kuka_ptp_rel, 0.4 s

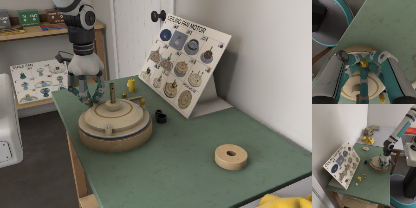R joints -35 15 132 0 34 49, 374 224 93, 0 0 -100, 97 -24 0, 23, tips 0 -20 146, 19 -6 146, 12 16 147, -12 16 146, -19 -6 147. Torso joints 661. Base. Camera 197 -640 511, 38 80 -46, 90 -43 -1

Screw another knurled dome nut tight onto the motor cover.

PTP_REL {A1 -0.14, A2 0.02, A3 -0.08, A4 -0.47, A5 0.18, A6 -44.38}
GRIP(23.2)
